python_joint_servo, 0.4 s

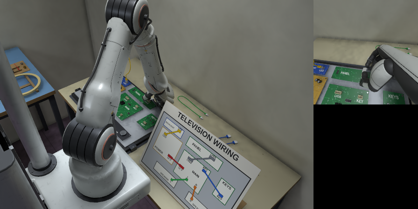R joints -27 38 120 -29 -16 89, 539 348 42, -18 56 -81, 95 -13 -29, 10, tips 24 44 155, 25 89 157, 9 62 106, -14 57 94, -31 55 85. Torso joints 585. Base. Camera -111 -494 967, 47 58 -67, 78 -63 0
arm.servo_j([-0.479, 0.667, 2.087, -0.511, -0.278, 1.553])
arm.gripper.move(0.010)
arm.move_thumb(0.024, 0.044, 0.155)
arm.move_index(0.025, 0.089, 0.157)
arm.move_middle(0.009, 0.062, 0.106)
arm.move_ring(-0.014, 0.057, 0.094)
arm.move_little(-0.031, 0.055, 0.085)
torso.move(0.585)
base.move(0.000, 0.000, 0.000)

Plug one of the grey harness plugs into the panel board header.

arm.servo_j([-0.477, 0.673, 2.088, -0.500, -0.285, 1.542])
arm.gripper.move(0.011)
arm.move_ring(-0.014, 0.057, 0.093)
arm.move_little(-0.030, 0.055, 0.085)
